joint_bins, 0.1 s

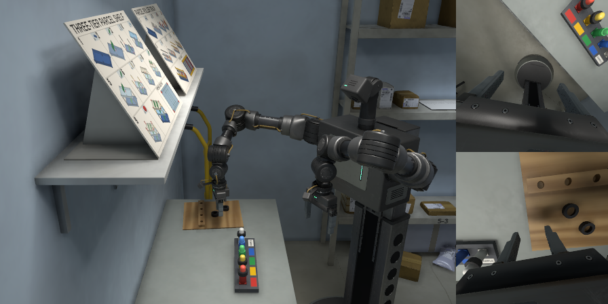R joints 99 55 -124 102 -63 0 -26, 472 -430 92, 0 0 -100, -32 -95 0, 51. L joints 120 18 -102 134 -68 18 -153, 369 117 286, 0 0 -100, 0 -100 0, 110. Torso joints 737. Base. Camera 1267 1041 1060, -46 -80 -37, -87 50 -1

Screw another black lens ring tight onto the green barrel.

125 135 129 122 129 128 102 118 128 128 128 128 128 128 128 255 127 128 128 128
